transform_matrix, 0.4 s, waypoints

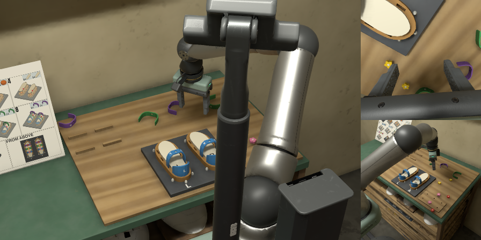R 582 -104 113, 7 -10 -99, 78 63 0, 73. Base. Camera -688 532 1141, 72 -33 -61, -43 -91 -1
matrix: -0.623 0.779 0.074 0.582 0.773 0.627 -0.096 -0.104 -0.121 -0.003 -0.993 0.113; gripper: 0.073
base: 0.000 0.000 0.000

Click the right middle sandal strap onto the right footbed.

matrix: -0.210 0.969 0.129 0.653 0.813 0.246 -0.527 -0.162 -0.543 -0.005 -0.840 0.107
